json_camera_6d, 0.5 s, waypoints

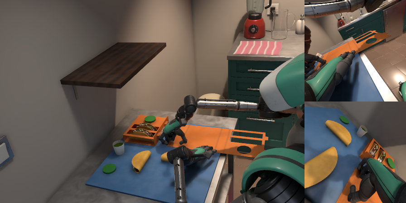R 102 198 1376, 23 87 43, -94 9 33, 32, tips 16 16 107, 15 82 108, 6 44 75, -10 40 66, -22 39 60. L 221 278 1249, 41 78 47, -34 61 -71, 30, tips 56 -104 74, 27 -143 97, 4 -154 101, -17 -147 96, -40 -123 85. Base. Camera 827, -12 -88 -46
{"right": {"position": [0.102, 0.198, 1.376], "rotation": [-0.249, 0.477, -0.843, -0.940, 0.091, 0.329], "gripper": 0.032, "thumb": [0.016, 0.016, 0.107], "index": [0.015, 0.082, 0.108], "middle": [0.006, 0.044, 0.075], "ring": [-0.010, 0.040, 0.066], "little": [-0.022, 0.039, 0.060]}, "left": {"position": [0.221, 0.278, 1.249], "rotation": [0.845, -0.130, -0.518, -0.344, 0.611, -0.713], "gripper": 0.030, "thumb": [0.056, -0.104, 0.074], "index": [0.027, -0.143, 0.097], "middle": [0.004, -0.154, 0.101], "ring": [-0.017, -0.147, 0.096], "little": [-0.040, -0.123, 0.085]}, "base": [0.000, 0.000, 0.000]}

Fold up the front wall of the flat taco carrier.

{"right": {"position": [0.106, 0.190, 1.371], "rotation": [-0.258, 0.475, -0.841, -0.935, 0.097, 0.342], "gripper": 0.018, "thumb": [0.016, 0.015, 0.108], "index": [0.016, 0.074, 0.107], "middle": [0.006, 0.044, 0.075], "ring": [-0.009, 0.040, 0.066], "little": [-0.021, 0.039, 0.060]}, "left": {"position": [0.220, 0.286, 1.252], "rotation": [0.846, -0.157, -0.509, -0.341, 0.576, -0.743], "gripper": 0.029, "thumb": [0.056, -0.104, 0.074], "index": [0.027, -0.143, 0.097], "middle": [0.004, -0.149, 0.106], "ring": [-0.023, -0.135, 0.107], "little": [-0.040, -0.123, 0.085]}, "base": [0.000, 0.000, 0.000]}
